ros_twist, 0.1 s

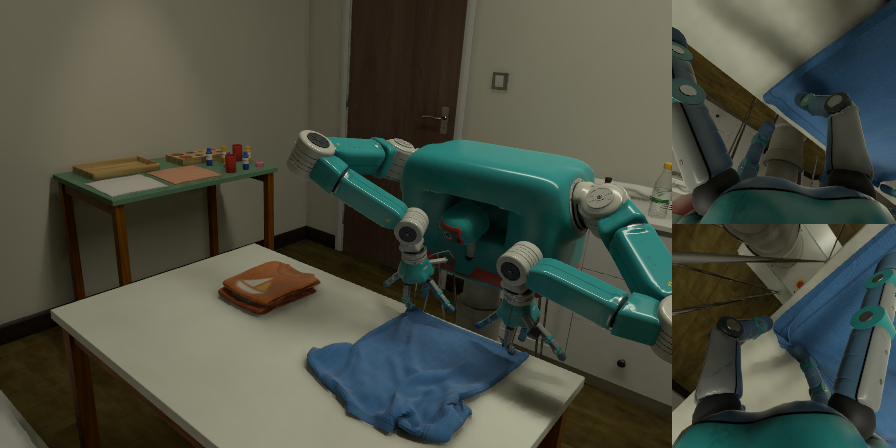R 210 -66 42, -25 1 -97, 97 2 -25, 35, tips 0 -24 123, 94 0 110, 0 24 123, -96 0 108. L 220 199 39, -26 0 -97, 97 2 -26, 34, tips 0 24 123, 96 0 108, 0 -24 123, -92 0 112. Base. Camera 1244 585 655, -70 -63 -33, -68 73 3

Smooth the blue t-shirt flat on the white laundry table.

right_twist: {linear: {x: 0.026, y: 0.004, z: 0.076}, angular: {x: 0.00, y: 0.00, z: 0.00}}
right_gripper: {position: 0.035}
right_thumb: {thumb_x: 0.000, thumb_y: 0.000, thumb_z: 0.000}
right_index: {index_x: 0.000, index_y: 0.000, index_z: 0.000}
right_middle: {middle_x: 0.000, middle_y: 0.000, middle_z: 0.000}
right_ring: {ring_x: 0.000, ring_y: 0.000, ring_z: 0.000}
left_twist: {linear: {x: 0.020, y: -0.007, z: 0.080}, angular: {x: 0.00, y: 0.00, z: 0.00}}
left_gripper: {position: 0.035}
left_thumb: {thumb_x: 0.000, thumb_y: 0.000, thumb_z: 0.000}
left_index: {index_x: 0.000, index_y: 0.000, index_z: 0.000}
left_middle: {middle_x: 0.000, middle_y: 0.000, middle_z: 0.000}
left_ring: {ring_x: -0.009, ring_y: 0.000, ring_z: -0.011}
cmd_vel: {linear: {x: 0.000, y: 0.000}, angular: {z: 0.00}}
